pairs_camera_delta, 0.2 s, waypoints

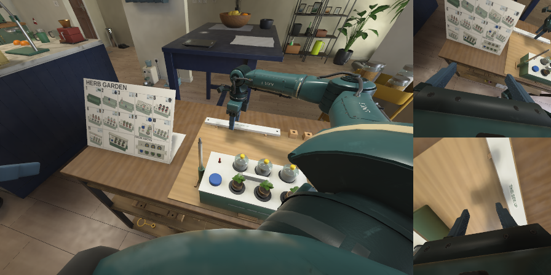R 123 -66 688, 1 73 68, 46 -61 65, 60. L -352 46 262, 13 3 99, 99 11 -13, 110. Base. Head -35 44. Camera 533, 0 -72 -69

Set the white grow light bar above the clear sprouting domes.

R: position x=+32 y=-9 z=+51 rotation rx=+0.5 ry=-5.8 rz=-4.8 | L: position x=+0 y=+0 z=+0 rotation rx=-0.8 ry=-0.4 rz=-0.2 | base forward=-1 left=+0 turn_left=+0.0
